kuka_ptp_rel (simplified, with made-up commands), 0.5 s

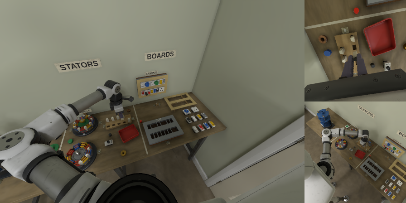R joints -54 94 94 103 87 85 37, 742 25 95, 0 0 -100, -100 -7 0, 11. Torso joints 623. Base. Camera 249 -26 640, 69 -23 -68, -32 -95 0

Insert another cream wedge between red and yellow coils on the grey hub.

PTP_REL {A1 -11.24, A2 3.45, A3 -1.44, A4 5.48, A5 -3.09, A6 -0.24, A7 -36.02}
GRIP(0.0)
